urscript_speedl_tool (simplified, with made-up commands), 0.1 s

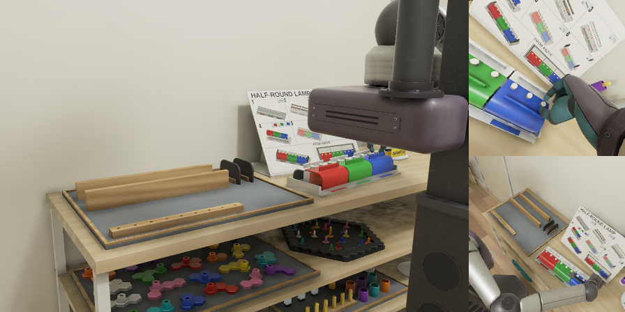R 481 291 1417, 0 100 0, -64 0 77, 7, tips 15 31 124, 15 63 125, 7 44 72, -10 41 65, -22 39 58. Base. Camera 369, 0 22 98, 100 -1 0

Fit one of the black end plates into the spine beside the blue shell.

speedl(in_tool([0.001, 0.004, -0.098, 0.00, 0.00, 0.00]), a=5)
rq_move(235)
set_thumb([0.000, 0.000, 0.000])
set_index([0.000, 0.000, 0.000])
set_middle([0.000, 0.000, 0.000])
set_ring([0.000, 0.000, 0.000])
set_little([0.006, -0.001, 0.017])
set_base([0.000, 0.000, 0.00])
